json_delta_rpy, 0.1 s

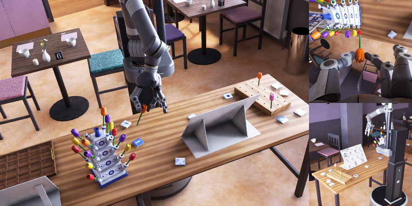R 591 -65 422, 20 -30 -93, -17 93 -33, 22, tips 0 -26 176, 30 100 175, 0 19 178, -30 94 177. Base. Camera 1730 -144 1296, -79 9 -60, 19 98 -10

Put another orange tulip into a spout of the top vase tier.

{"arm": {"position": {"x": 3.6, "y": -23.3, "z": -1.1}, "rotation": {"roll": -0.3, "pitch": -0.2, "yaw": -1.3}, "grip": 0.05}}
